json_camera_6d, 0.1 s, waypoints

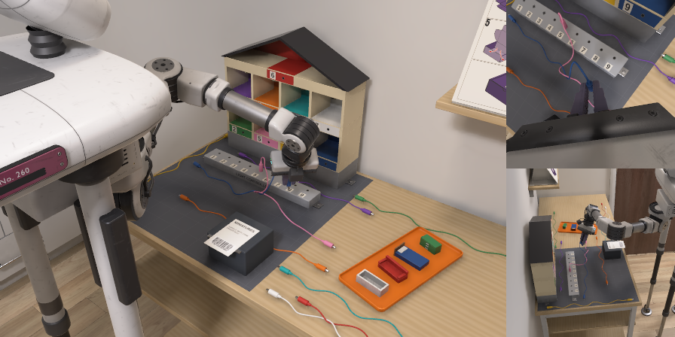R 93 29 1353, -6 47 88, 99 -8 11, 11. Base. Camera 865, -2 -85 -53
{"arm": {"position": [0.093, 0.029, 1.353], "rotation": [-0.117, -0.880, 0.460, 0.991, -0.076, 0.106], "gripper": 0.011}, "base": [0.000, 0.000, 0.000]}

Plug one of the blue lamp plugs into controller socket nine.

{"arm": {"position": [0.094, 0.025, 1.362], "rotation": [-0.075, -0.921, 0.382, 0.996, -0.055, 0.065], "gripper": 0.000}, "base": [-0.001, 0.000, 0.000]}
